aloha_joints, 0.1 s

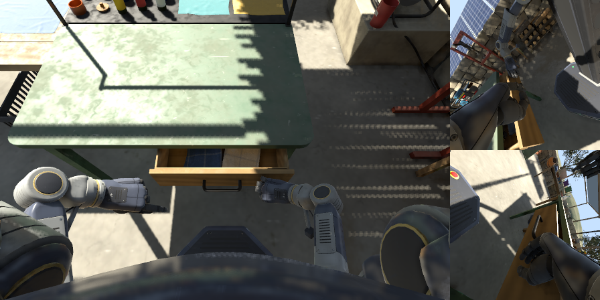R joints 10 -21 6 89 51 -65 -137, 308 -154 702, 45 0 -89, -1 100 0, 11, tips 15 34 124, 21 60 126, 4 60 125, -12 60 122, -28 61 109. L joints -24 -30 49 122 61 -101 -102, 223 226 872, 14 0 -99, 0 100 0, 0, tips 32 -78 94, 29 -110 121, 5 -40 64, -10 -37 59, -22 -37 55. Torso joints 640. Base. Head 0 64. Camera 92 0 1480, 44 0 -90, 0 -100 0
[-0.424, -0.529, 0.861, 2.128, 1.068, -1.771, -1.773, 0.00, 0.032, -0.078, 0.094, 0.029, -0.110, 0.121, 0.005, -0.040, 0.064, -0.010, -0.037, 0.059, -0.022, -0.037, 0.055, 0.181, -0.368, 0.108, 1.550, 0.893, -1.138, -2.391, 0.12, 0.015, 0.034, 0.124, 0.021, 0.060, 0.126, 0.004, 0.060, 0.125, -0.012, 0.060, 0.122, -0.028, 0.061, 0.109, 0.640, 0.000, 0.000, 0.000, 0.000, 1.118]

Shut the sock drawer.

[-0.425, -0.528, 0.862, 2.128, 1.068, -1.772, -1.773, 0.00, 0.032, -0.078, 0.095, 0.029, -0.109, 0.121, 0.006, -0.040, 0.064, -0.010, -0.037, 0.059, -0.022, -0.037, 0.055, 0.178, -0.327, 0.103, 1.513, 0.903, -1.119, -2.404, 0.12, 0.015, 0.033, 0.125, 0.021, 0.060, 0.126, 0.004, 0.060, 0.126, -0.012, 0.061, 0.122, -0.031, 0.062, 0.109, 0.640, 0.000, 0.000, 0.000, 0.000, 1.117]
